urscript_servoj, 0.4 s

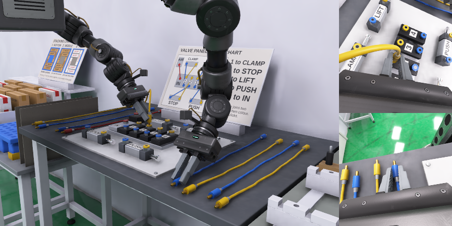R joints 69 38 -135 75 -70 25 121, 261 -451 8, -74 -5 -67, -7 100 0, 15. L joints 66 9 -110 88 -20 -16 74, 458 -118 70, 13 -67 -73, -98 -19 1, 15. Torso joints 883. Camera -284 -935 345, 70 67 -23, 69 -72 1
servoj([1.2084, 0.6594, -2.3581, 1.3069, -1.2263, 0.4369, 2.1033]) # right
rq_move(221) # right
servoj([1.1463, 0.1496, -1.9222, 1.5373, -0.3533, -0.2867, 1.2921]) # left
rq_move(221) # left
set_torso([0.883])

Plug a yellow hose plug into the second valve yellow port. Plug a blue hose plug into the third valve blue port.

servoj([1.2083, 0.6584, -2.3588, 1.3044, -1.2269, 0.4387, 2.1013]) # right
rq_move(254) # right
servoj([1.1318, 0.1408, -1.9273, 1.5108, -0.3472, -0.2806, 1.2788]) # left
rq_move(255) # left
